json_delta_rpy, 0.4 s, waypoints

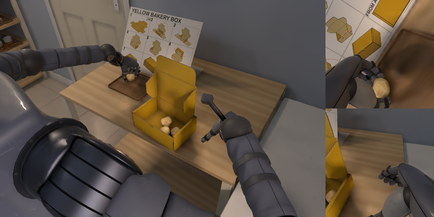R 511 -216 910, 7 53 -85, 99 -17 -2, 84, tips 14 -2 124, 21 96 125, 4 96 125, -12 97 122, -27 97 106. L 725 324 802, 10 21 -97, -96 29 -3, 38, tips 15 -19 125, 21 -72 126, 3 -72 126, -12 -69 122, -27 -73 109. Base. Camera -24 -417 1500, 60 45 -66, 56 -82 -5

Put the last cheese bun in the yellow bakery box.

{"right": {"position": {"x": 0.0, "y": 0.1, "z": 0.0}, "thumb": {"thumb_x": 0.1, "thumb_y": 0.1, "thumb_z": 0.0}, "index": {"index_x": -0.2, "index_y": 0.6, "index_z": -0.1}, "middle": {"middle_x": 0.0, "middle_y": 0.2, "middle_z": 0.0}, "ring": {"ring_x": 0.0, "ring_y": 0.2, "ring_z": 0.0}, "little": {"little_x": 0.0, "little_y": -0.7, "little_z": 0.4}}, "left": {"position": {"x": 0.0, "y": 0.3, "z": -0.3}, "grip": 0.30, "thumb": {"thumb_x": -0.3, "thumb_y": -6.1, "thumb_z": -1.2}, "index": {"index_x": -0.5, "index_y": 3.7, "index_z": -1.4}, "middle": {"middle_x": 1.0, "middle_y": 1.1, "middle_z": -1.4}, "ring": {"ring_x": 0.0, "ring_y": 1.5, "ring_z": 0.0}, "little": {"little_x": -1.0, "little_y": 4.5, "little_z": -0.1}}}
